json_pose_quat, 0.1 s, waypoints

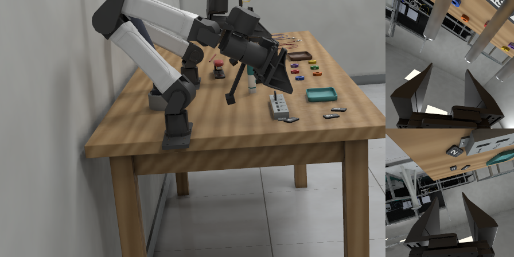R 345 -295 102, 86 19 -48, -16 98 9, 54. L 340 300 138, 99 -7 -10, 3 95 -31, 75. Camera 222 -1904 478, -7 96 -28, 99 5 -9
{"right": {"position": [0.345, -0.295, 0.102], "rotation": [0.505, -0.047, 0.858, 0.081], "gripper": 0.054}, "left": {"position": [0.340, 0.300, 0.138], "rotation": [0.657, -0.093, 0.737, -0.130], "gripper": 0.075}}

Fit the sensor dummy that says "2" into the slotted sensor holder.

{"right": {"position": [0.341, -0.295, 0.087], "rotation": [0.435, -0.178, 0.880, 0.073], "gripper": 0.048}}
